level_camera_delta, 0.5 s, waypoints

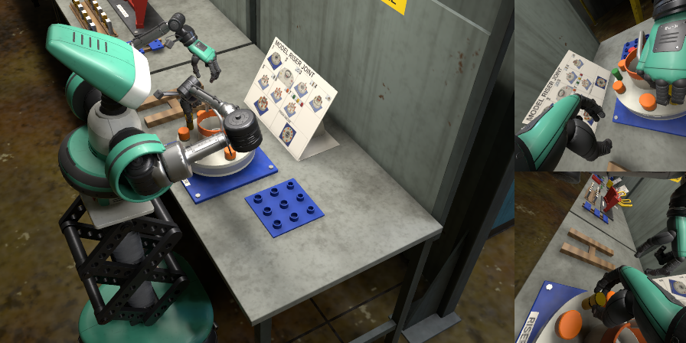R -252 1231 1546, 1 100 1, -17 0 99, 19, tips 13 31 124, 23 64 125, 6 64 125, -10 43 56, -22 42 51. L -198 1174 1705, -1 100 1, -93 -1 36, 41, tips 15 -19 124, 24 -74 126, 7 -75 126, -10 -40 66, -21 -39 60. Base. Camera 2220, 0 70 72, 100 1 0

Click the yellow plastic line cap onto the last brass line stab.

R500513500500500500485t503523492i498487496m500487495r500500500l500500500 L501500500500499500499t500500500i500500499m500500500r500500500l500500500 B500500500
